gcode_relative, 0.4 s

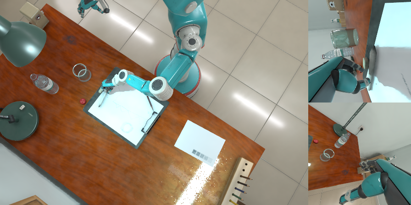R 428 0 364, 0 0 -100, 100 0 0, 63, tips 10 -8 81, 14 69 82, 3 70 83, -8 70 80, -19 69 68. L 473 216 28, 42 50 -76, -82 56 -9, 9, tips 10 -18 82, 10 -44 83, 4 -29 50, -7 -26 43, -14 -25 39. Camera 282 546 1180, -3 -20 -98, -98 17 0

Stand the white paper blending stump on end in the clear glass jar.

T2 G91 G1 X0.2 Y0.1 Z-8.9
